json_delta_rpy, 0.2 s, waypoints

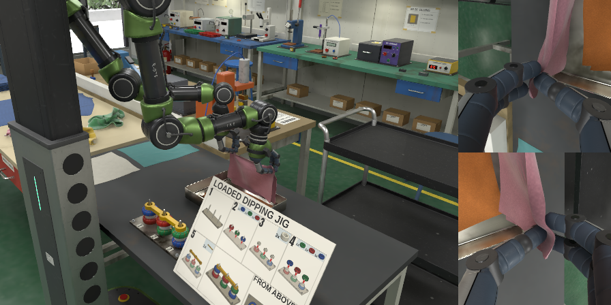R 482 -365 149, 49 -6 -87, 86 -11 50, 0, tips 0 3 143, 12 17 146, -12 17 146. L 507 -170 169, 49 -7 -87, -86 11 -50, 0, tips 0 8 145, 12 -3 148, -12 -13 145. Base. Camera -626 -1132 814, 69 60 -41, 66 -75 2

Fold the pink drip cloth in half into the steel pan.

{"right": {"position": {"x": -7.1, "y": 0.5, "z": -10.0}, "rotation": {"roll": 0.3, "pitch": 1.0, "yaw": 0.0}, "thumb": {"thumb_x": 0.0, "thumb_y": 3.4, "thumb_z": -1.5}, "index": {"index_x": 0.0, "index_y": -3.2, "index_z": -0.9}, "middle": {"middle_x": 0.0, "middle_y": -4.9, "middle_z": -2.0}}, "left": {"position": {"x": -7.1, "y": 0.5, "z": -10.0}, "rotation": {"roll": 0.7, "pitch": 2.6, "yaw": 0.6}, "thumb": {"thumb_x": 0.0, "thumb_y": -7.7, "thumb_z": -3.5}, "index": {"index_x": 0.0, "index_y": 6.9, "index_z": -3.7}, "middle": {"middle_x": 0.0, "middle_y": -0.2, "middle_z": -0.1}}, "base": {"forward": -0.1, "left": -0.4, "turn_left": 0.0}}
